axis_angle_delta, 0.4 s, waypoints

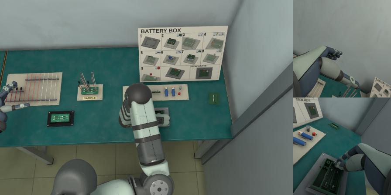R 384 -376 37, 36 -22 -91, -44 -90 4, 0, tips 12 34 105, 14 46 106, 5 37 55, -8 35 49. L 525 149 388, 29 -95 -9, -95 -28 -13, 81, tips 13 10 103, 18 -89 104, 3 -89 105, -11 -90 102. Base. Camera -4 -146 1279, 38 -14 -92, -33 -94 0

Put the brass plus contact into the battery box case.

right position: 0.0 0.0 0.0; gripper: 0.6; thumb: 0.0 -0.9 0.0; index: -0.1 0.8 0.0; middle: 0.0 -0.1 0.3; ring: 0.0 -0.1 0.4
left position: 0.0 0.0 0.0; rotation: 0.29 -0.96 0.03 0.1
base: 0.0 0.0 0.0
